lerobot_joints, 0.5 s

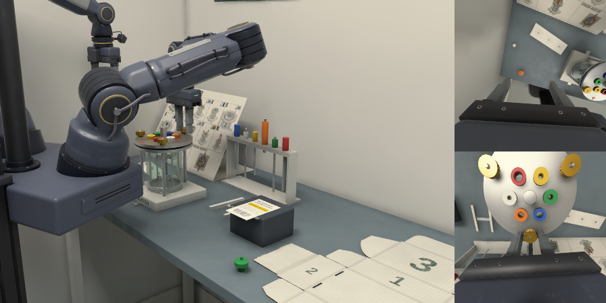R joints 31 60 69 103 -73 83 -102, 456 -128 962, 0 0 -100, 27 96 0, 33. L joints -18 23 -9 96 -18 66 10, 462 185 1072, 0 0 -100, -13 -99 0, 82. Torso joints 567. Base. Camera -710 -932 1290, 84 47 -27, 49 -87 0
{"right_j1.pos": 31.2, "right_j2.pos": 59.9, "right_j3.pos": 68.6, "right_j4.pos": 102.6, "right_j5.pos": -72.6, "right_j6.pos": 83.0, "right_j7.pos": -101.9, "right_grip.pos": 30, "left_j1.pos": -17.6, "left_j2.pos": 23.2, "left_j3.pos": -8.8, "left_j4.pos": 95.5, "left_j5.pos": -18.1, "left_j6.pos": 65.7, "left_j7.pos": 9.9, "left_grip.pos": 74, "t1.pos": 567.0, "forward.pos": 0.0, "left.pos": 0.0, "turn_left.pos": 0.0}

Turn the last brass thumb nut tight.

{"right_j1.pos": 32.6, "right_j2.pos": 63.7, "right_j3.pos": 72.7, "right_j4.pos": 102.5, "right_j5.pos": -75.7, "right_j6.pos": 87.1, "right_j7.pos": -152.6, "right_grip.pos": 0, "left_j1.pos": -17.6, "left_j2.pos": 23.3, "left_j3.pos": -8.8, "left_j4.pos": 95.6, "left_j5.pos": -18.1, "left_j6.pos": 65.6, "left_j7.pos": 9.9, "left_grip.pos": 74, "t1.pos": 567.6, "forward.pos": -0.1, "left.pos": 0.0, "turn_left.pos": 0.0}
